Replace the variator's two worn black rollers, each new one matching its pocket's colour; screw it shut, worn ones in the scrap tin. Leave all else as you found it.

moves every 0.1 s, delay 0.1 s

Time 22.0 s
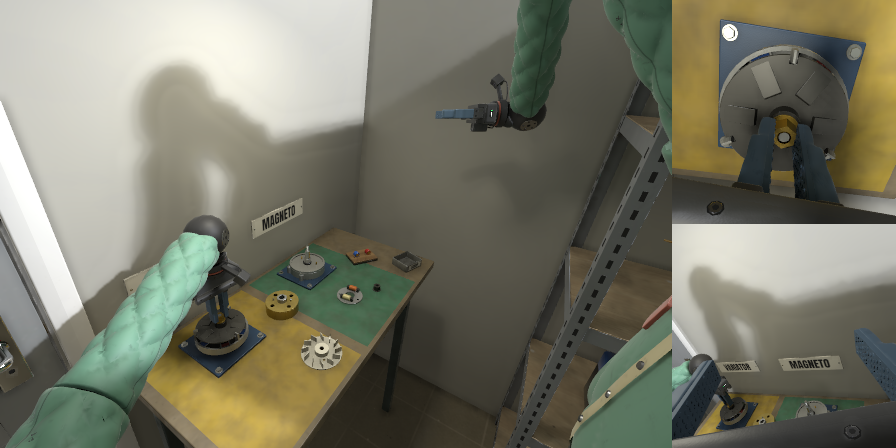C527 R570528474402507516517514598110e580437386 L436638394500600500447500415016e436596268

L502499499500444500500
L502499499500442500500e509517509
L502498500500442500500
L502498500500442500500
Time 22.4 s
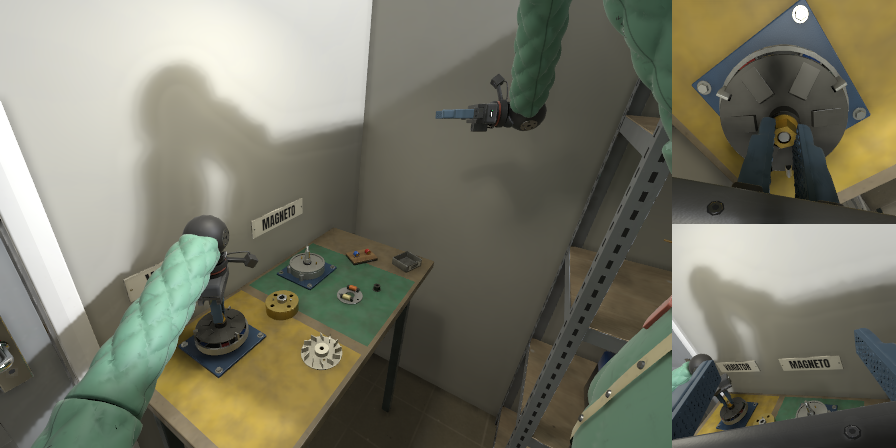C527 R570528474402507516517514598110e580437386 L436638394500600500524500403016e439602269

L502498500500443500500e511519510
L502499500500447500500
L502499500500454500500
L502499500500470500500
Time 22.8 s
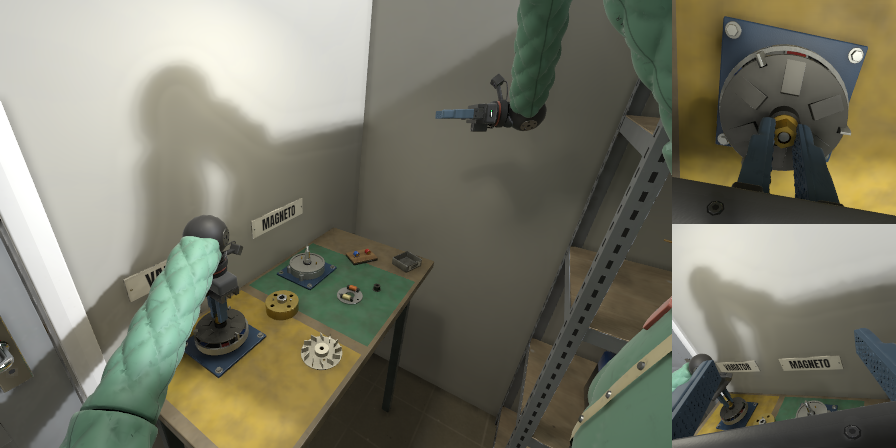C527 R570528474402507516517514598110e580437386 L436637394500600500586500449016e442609270

L502499500500488500500
hold
hold
L502499500500500500510
L502499500500500500509
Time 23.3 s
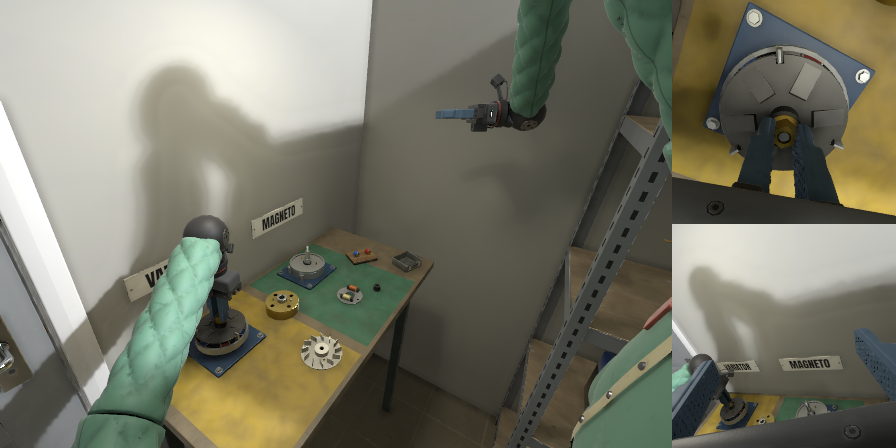C527 R570528474402507516517514598110e580437386 L436637394500600500594500465016e444612271

hold
hold
L501498499500509500500
L501498499500526500500e494489502
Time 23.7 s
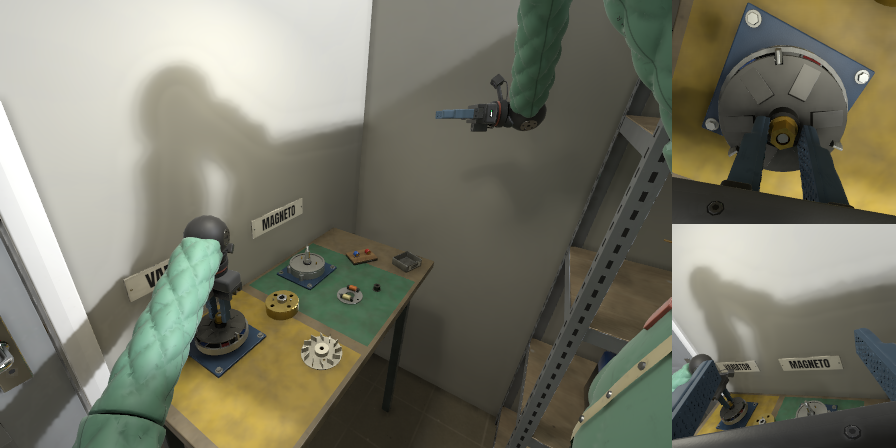C527 R570528474402507516517514598110e580437386 L436638394500600500594500465025e444613271

L501498500500542500500
L501497500500551500500
L501498499500556500500e491482501
L501497500500558500500
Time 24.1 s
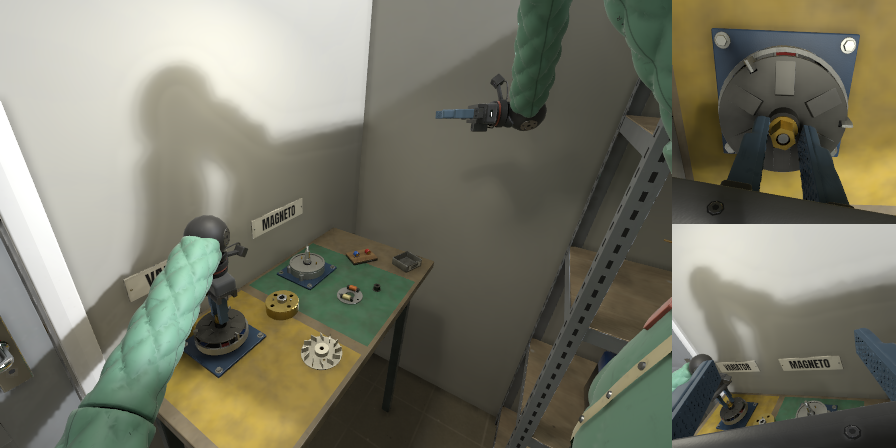C527 R570528474402507516517514598110e580437386 L436638394500600500564500423025e441607270

L501498500500558500500
L502498500500558499500
L502498499500558500500e493484503
L501497500500558500500
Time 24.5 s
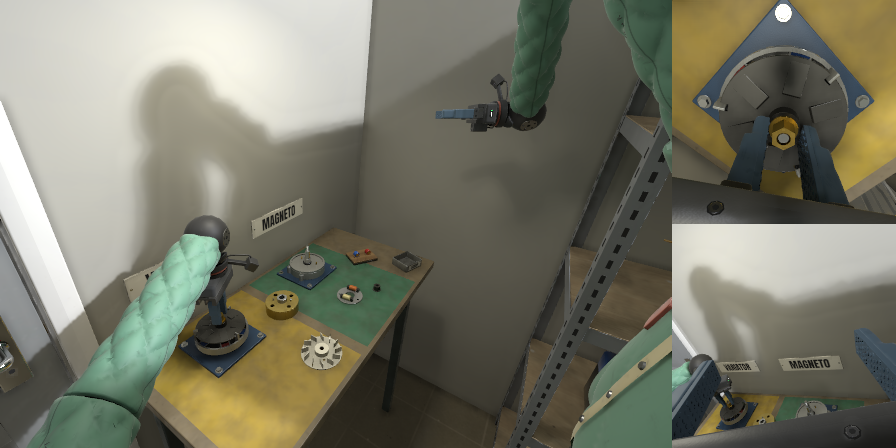C527 R570528474402507516517514598110e580437386 L436638394500600500486500401025e438600269

L501498500500557500500
L501498500500557499500
L501499499500559500500e495486504
L501498500500558500500
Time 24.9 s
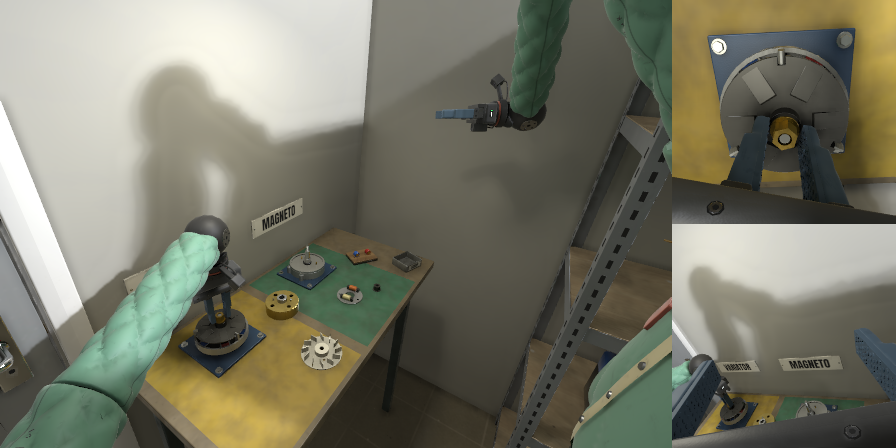C527 R570528474402507516517514598110e580437386 L436638394500600500417500444025e435594268

L502498500500558500500
L502498500500558500500
L502498500500558500500e497489505
L501498500500558500500
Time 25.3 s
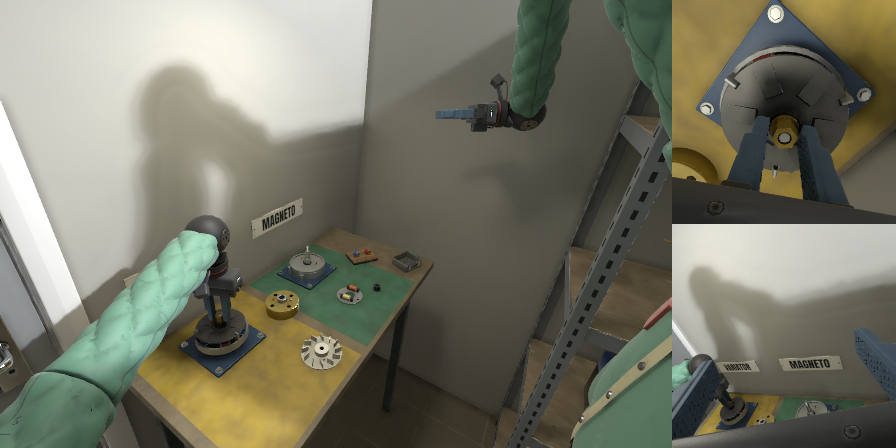C527 R570528474402507516517514598110e580437386 L436638394500600500403500523025e433588267

L501498500500557500500
L501498500500558500500
L501498500500558500500e497488504
L502498500500558500500
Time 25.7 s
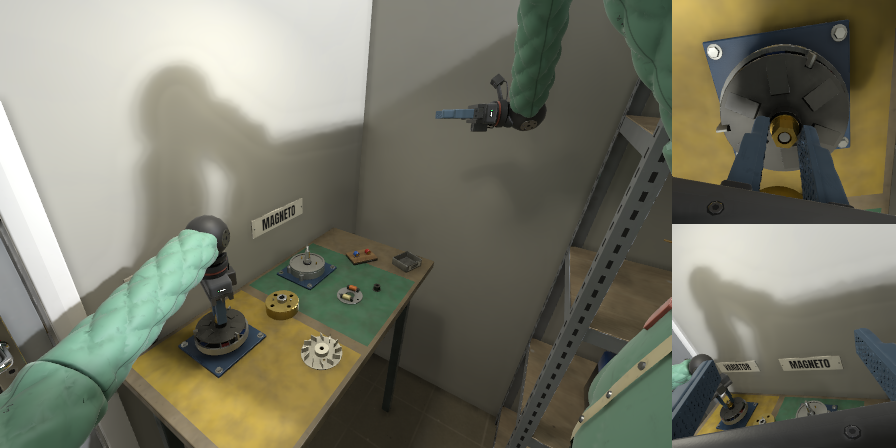C527 R570528474402507516517514598110e580437386 L436638394500600500452500588025e431584267

L502498500500558500500
L502498500500558500500
L501498500501555500500
L501498500500552500500
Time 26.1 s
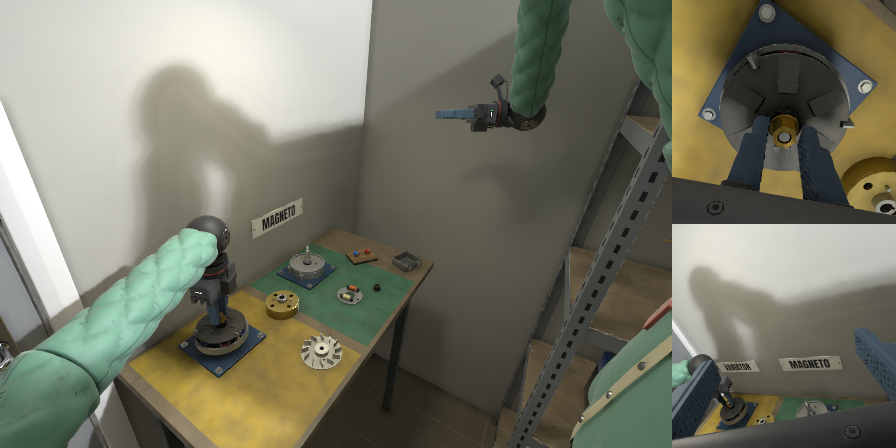C527 R570528474402507516517514598110e580437386 L436638394500600500541500591025e430578267

L501499499500540500500e499494506
L502498500500520500500
hold
hold
